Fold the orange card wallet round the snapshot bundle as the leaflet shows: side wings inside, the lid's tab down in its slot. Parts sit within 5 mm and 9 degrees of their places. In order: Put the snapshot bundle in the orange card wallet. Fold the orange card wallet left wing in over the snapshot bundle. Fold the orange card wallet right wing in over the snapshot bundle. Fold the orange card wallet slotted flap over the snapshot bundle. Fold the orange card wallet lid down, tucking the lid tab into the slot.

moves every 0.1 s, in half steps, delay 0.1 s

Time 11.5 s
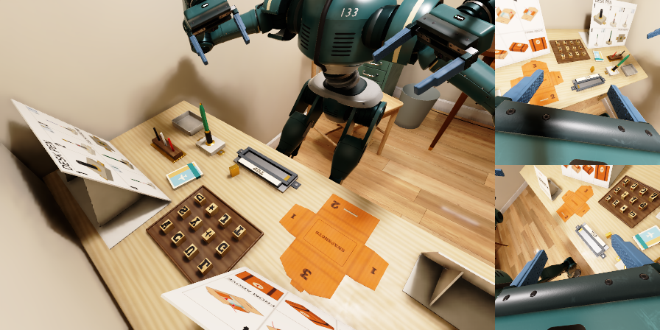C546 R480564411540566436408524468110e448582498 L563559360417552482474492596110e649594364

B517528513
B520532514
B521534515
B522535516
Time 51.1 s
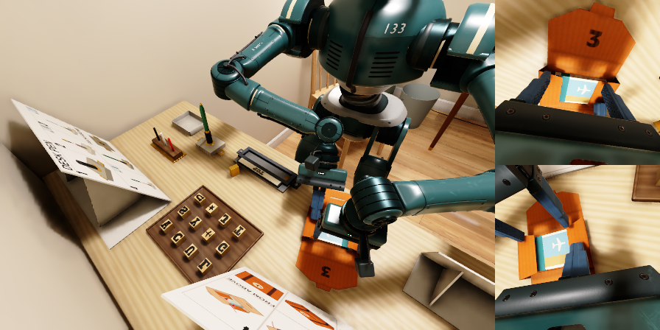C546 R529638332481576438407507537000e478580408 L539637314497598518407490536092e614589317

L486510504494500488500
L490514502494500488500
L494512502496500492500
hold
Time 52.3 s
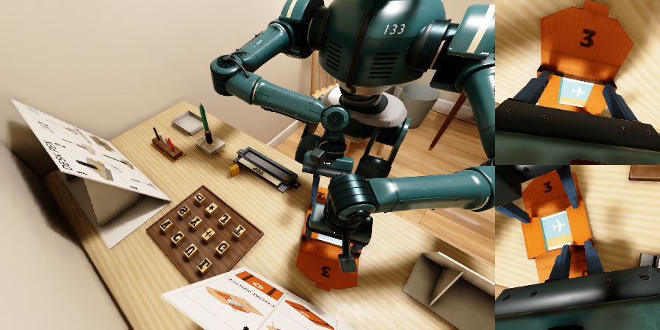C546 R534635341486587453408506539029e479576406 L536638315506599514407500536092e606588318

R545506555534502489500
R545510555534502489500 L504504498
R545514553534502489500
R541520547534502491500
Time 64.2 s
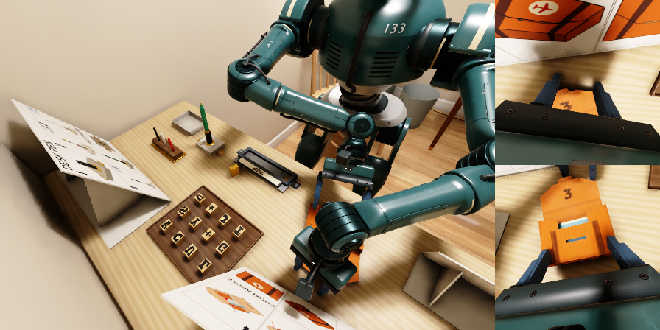C546 R542637333476576440407500537096e490576398 L520642296489599499436494576056e597586320

L500500504506480502500
L500498502512490508500
L502496504518502514500
L504496508514518510500
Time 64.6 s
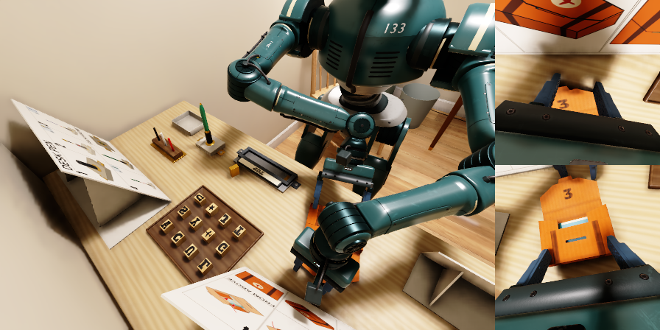C546 R542637333476576440407500537096e490576398 L521641296486599501428489568057e599587320

L504502510504528500500
L504506508490524490500
L502508506480512482500
L500506504480504484500
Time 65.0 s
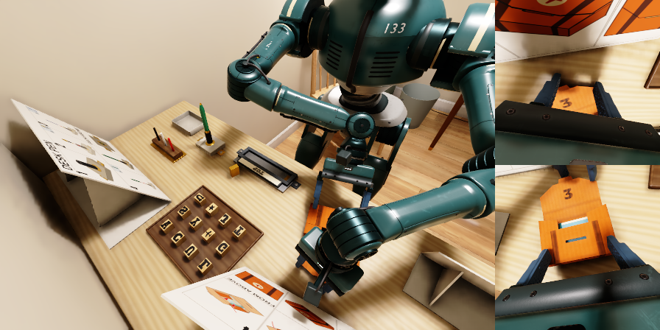C546 R542637333476576440407500537096e490576398 L521641297485599505439486578057e600587320

L500504504486500490500
hold
hold
hold
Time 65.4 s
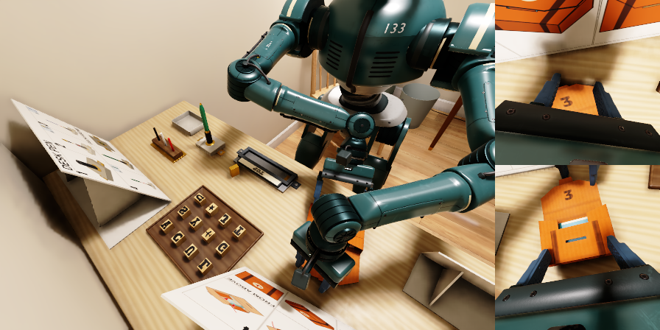C546 R542637333476576440407500537096e490576398 L522642297493600495440500580057e597585320

L498500502502486502500
L498496502504472508500
L498496502502464512500
L498498500498462512500
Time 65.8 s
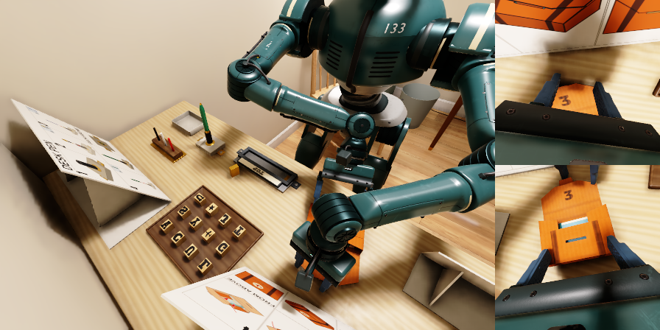C546 R542637333476576440407500537096e490576398 L521641297491599495432498574057e598586320

L498500500496460508500
L498500500494460506500
L498506502494460506500
L498508500492464506500
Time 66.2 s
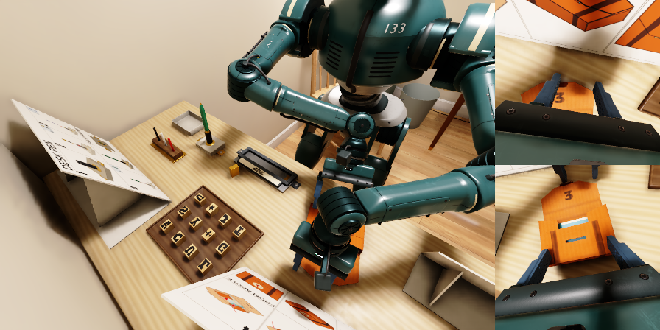C546 R542637333476576440407500537096e490576398 L521641297487598488415495552056e601587319

L500508498496476502500
L500504500498490500486
L500498500502498498500
L504490496504502494500
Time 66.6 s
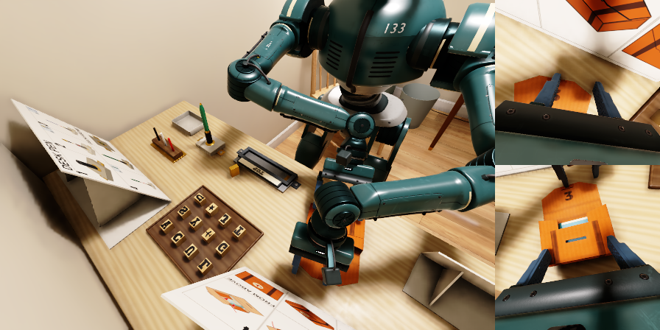C546 R542637333476576440407500537096e490576398 L521642297488598482407495537055e601588320

L512484486506504492500
L523486474508504490500
L527496467510506488500
L525506465510508486500
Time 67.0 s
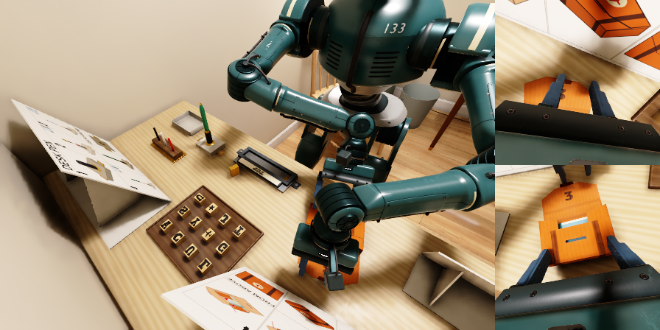C546 R542637333476576440407500537096e490576398 L524639295492599487408498538042e600586319

L514516478508506490500
L506522492
L502520500
L500514500
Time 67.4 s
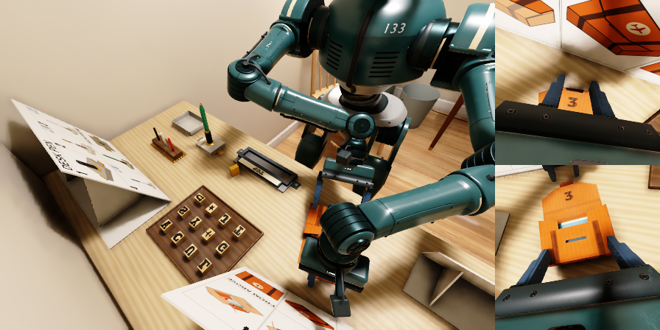C546 R542637333476576440407500537096e490576398 L527641291498600493409501542042e598585320

L500508500
hold
L500504500
L500504500500500498500
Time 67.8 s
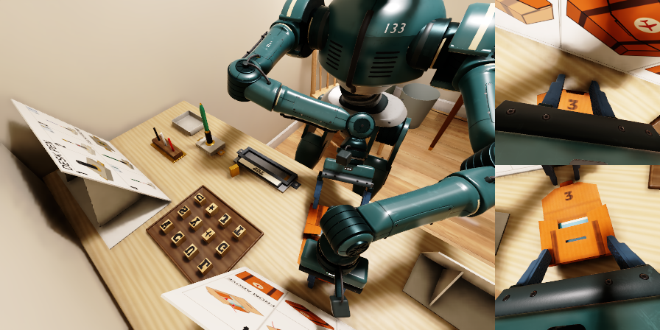C546 R542637333476576440407500537096e490576398 L527643291498600492409501542042e599586320

hold
hold
L502504504500498500500
L504502506
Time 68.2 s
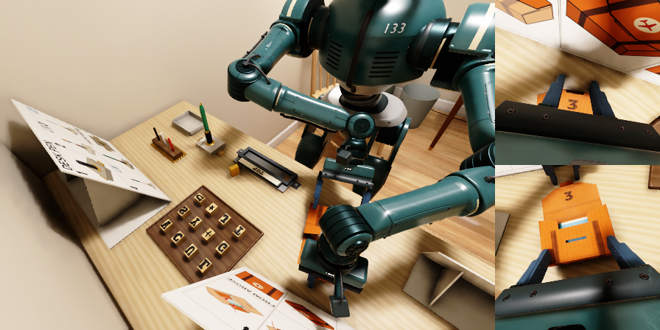C546 R542637333476576440407500537096e490576398 L527643291498600492409502541042e598586320

L506502510
L506502510
L502498506502498500500
L502496504504500504500
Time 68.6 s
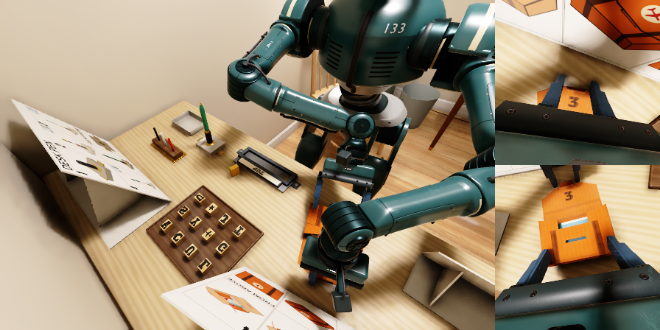C546 R542637333476576440407500537096e490576398 L528643292498600491408501540043e600586320

L500494504506502510500
L500496504510504516500
L502498506510496516500
L504500508508488514500
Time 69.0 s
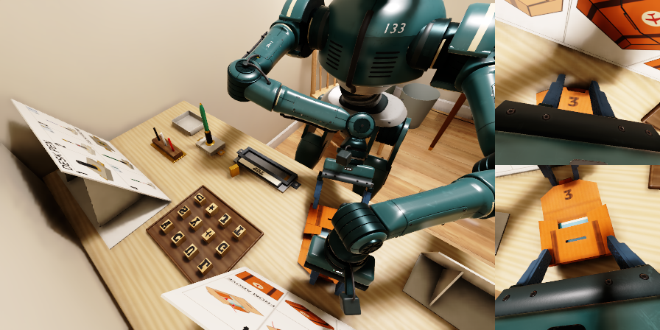C546 R542637333476576440407500537096e490576398 L528642292489599495409492540043e604587319

L502498506504490502500
L502494504498496488500
R496512500 L500486506494502482500
L502482508494504482500
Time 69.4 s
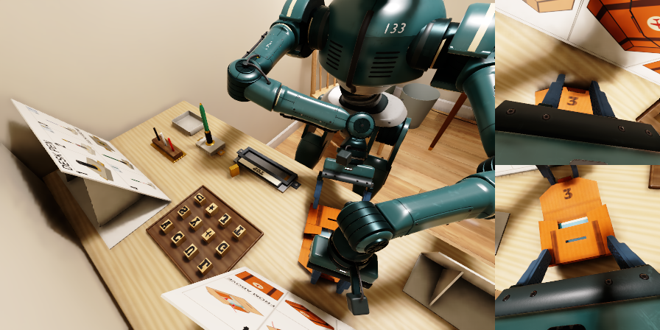C546 R542637333476576440407500537096e490576398 L529640293490599494407493535043e606587318

L500488508498504488500
L500496506500502494500
hold
hold
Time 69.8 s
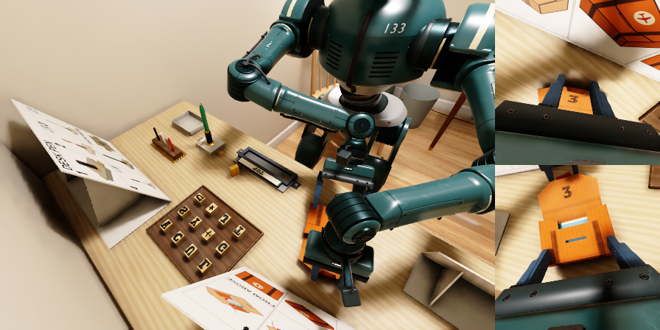C546 R542637333476576440407500537096e490576398 L529638293497600492407500537042e602585319

L502492508506500498500
L506482516512500494500
L509476524518502492500
L513476532524502489500
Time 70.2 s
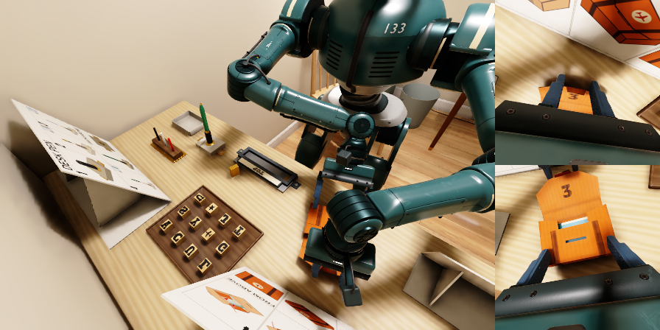C546 R542637333476576440407500537096e490576398 L529635295499600497407500536042e601584318

L515480536526500489500
L515488538524500489500
L515498536518500492500
L513510532512500494500
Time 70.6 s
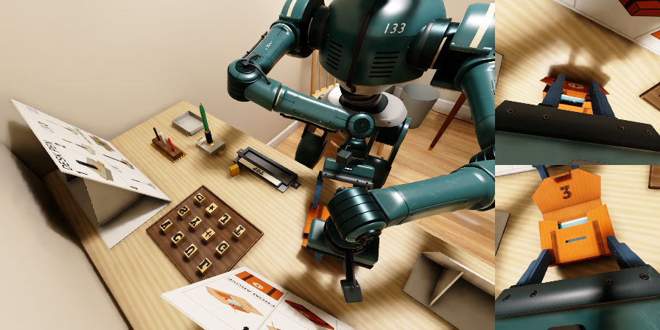C546 R542637333476576440407500537096e490576398 L532631302505599513407500537042e600582319

L510530520
L504548508500502500500
L498552500492502504500
L498544498486500506500
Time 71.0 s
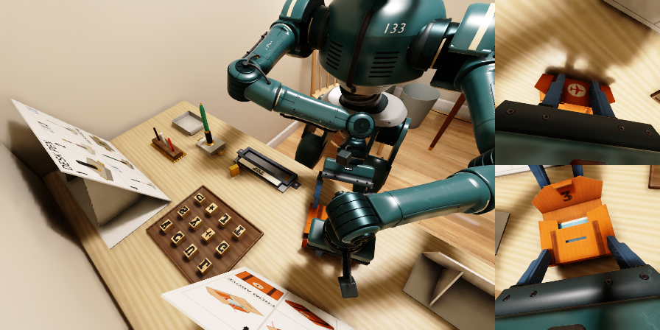C546 R542637333476576440407500537096e490576398 L534638306506599516407500537042e601586319

L500528502490500506500
L502512506
L502498506
L502492506
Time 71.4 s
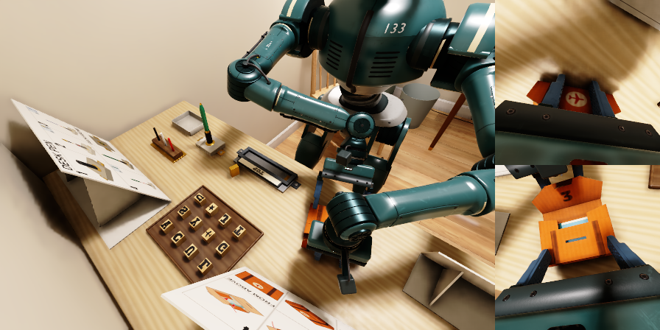C546 R542637333476576440407500537096e490576398 L534642306503600509407500537042e604588319

L504488508
L504488510
hold
hold
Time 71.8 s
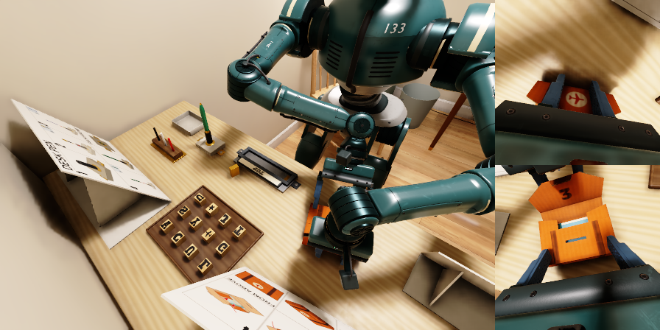C546 R542637333476576440407500537096e490576398 L534640307503600509407499536043e605588319

hold
L504496510500502498500
L508490518498502500500
L509490524496502500500
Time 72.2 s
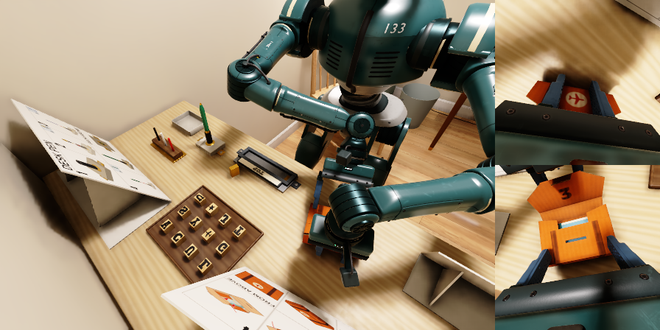C546 R542637333476576440407500537096e490576398 L534639308503600508407500536042e605587318

L511494524498500500500
L508492518
L506488512500500500500
L504488510498502500500
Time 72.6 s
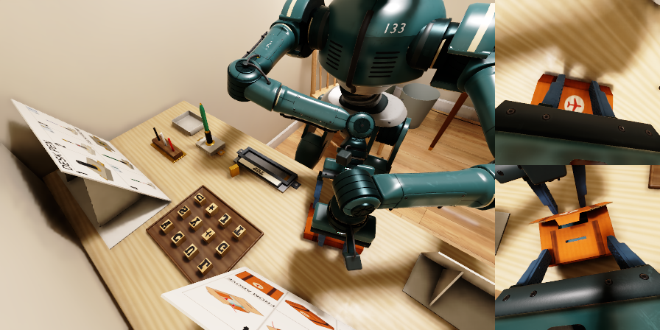C546 R542637333476576440407500537096e490576398 L536637312502600507407500536042e608587318

L504492510496502502500
L504496512494500502500
L506498514494500504500
L504500512
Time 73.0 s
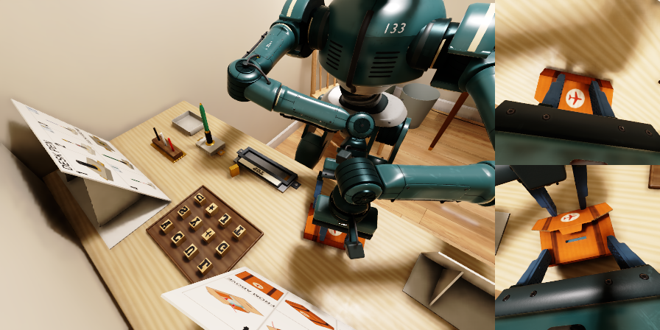C546 R542637333476576440407500537096e490576398 L537635315501600502407500537042e610587317

hold
hold
hold
L498504498498500500500
L498506496
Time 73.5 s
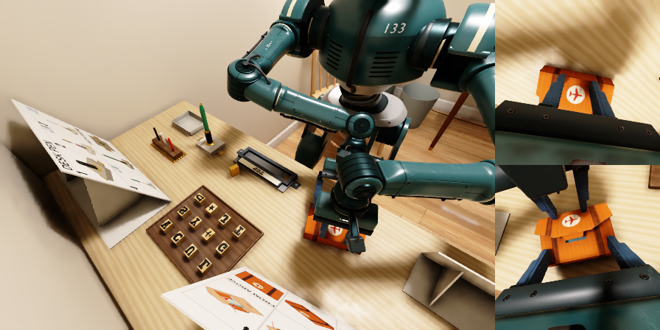C546 R542637333476576440407500537096e490576398 L538635316500600502407500537042e611587317

L498506496498500500500
L498506496
L498506496498500500500
L500508498496500502500
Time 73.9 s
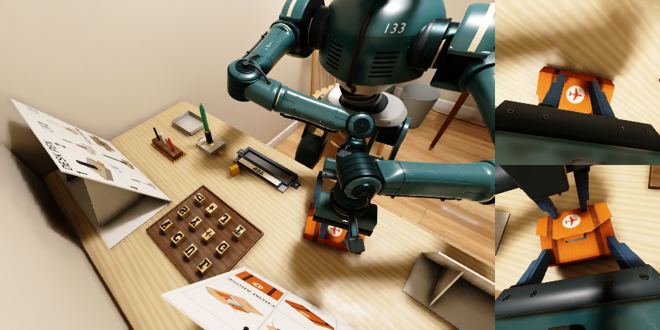C546 R542637333476576440407500537096e490576398 L537635315500600500407500537042e611587317

L500510500496500502500
L500510500496500502500
L500510500496500502500
L500512500496500502500
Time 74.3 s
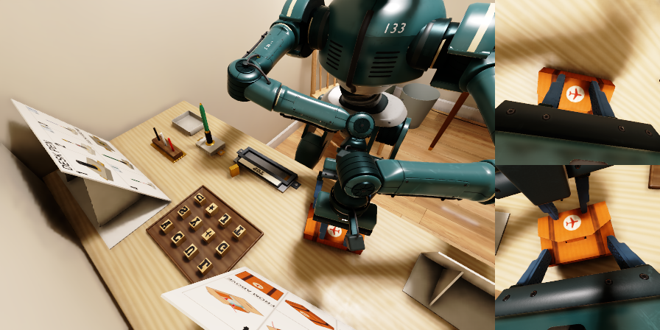C546 R542637333476576440407500537096e490576398 L537636315499600497407500537042e612587317

hold
L500512500
L500512500500500500500
hold
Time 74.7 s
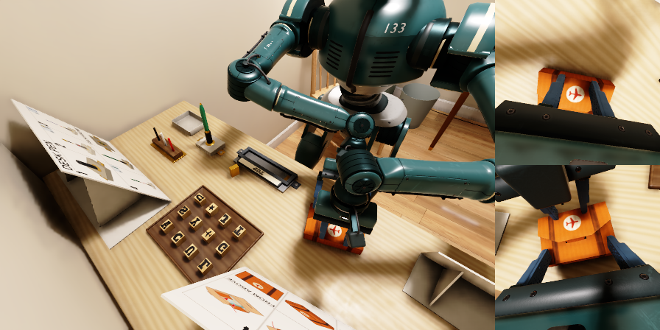C546 R542637333476576440407500537096e490576398 L537636315498600495407500537042e613587317

hold
L500510500
L500506500
L500504498
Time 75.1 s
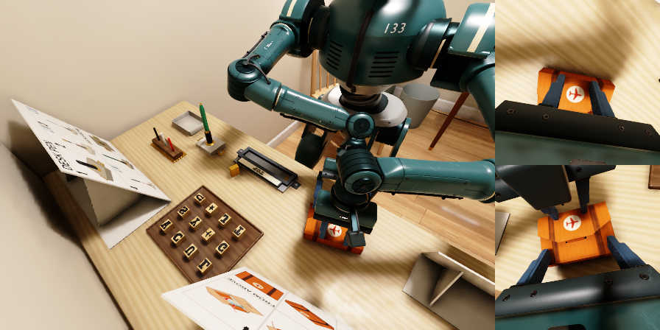C546 R542637333476576440407500537096e490576398 L537636315498600495407500537042e613587317

hold
L498502496
hold
hold
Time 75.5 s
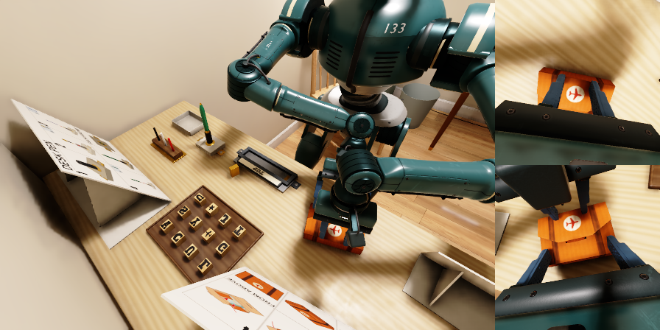C546 R542637333476576440407500537096e490576398 L537636316498600495407500537042e613587317

hold
hold
hold
L498504496
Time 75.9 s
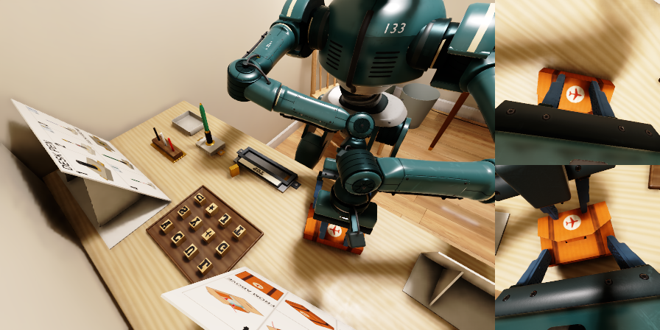C546 R542637333476576440407500537096e490576398 L537636315498600495407500537042e613587317

L498504494
hold
hold
L500504498
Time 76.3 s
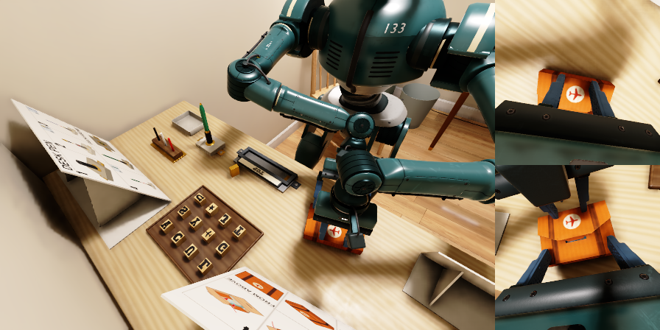C546 R542637333476576440407500537096e490576398 L537636315498600495407500537042e612587317

L500506498
L500508500
L500508500
L502508502
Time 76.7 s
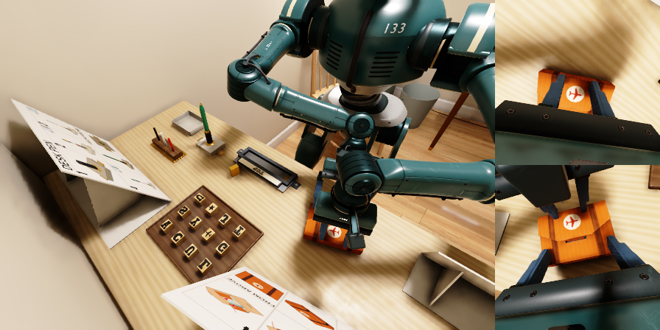C546 R542637333476576440407500537096e490576398 L537636315498600495407500537042e612587317

hold
hold
L500508500
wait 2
R498502500 L500496498
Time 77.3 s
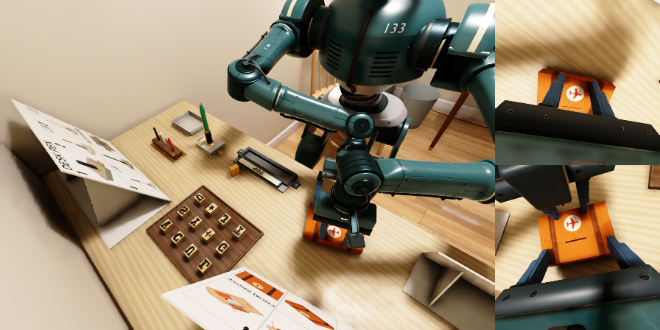C546 R542637333476576440407500537096e490576398 L537637315498600495407500537042e613588317

R498492504502500498514 L500482496500500500540
R498476518504496498500 L498454486500500500540
R497460536506492498500 L496430478500500500540
R493454546508490498500 L501420472498500500540
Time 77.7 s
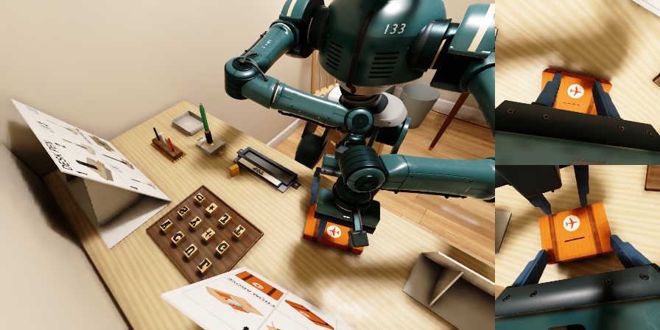C546 R542633335477577441407500536109e488575398 L537630313498600495407500537058e612586317

R487456548508490498500 L507420470494502502540
R481458548508490498500 L517422468490508506538
R475460545508490498500e459464537 L525424467484512510500e518482494
R471462543508490498500 L535430467480514510500e546472493
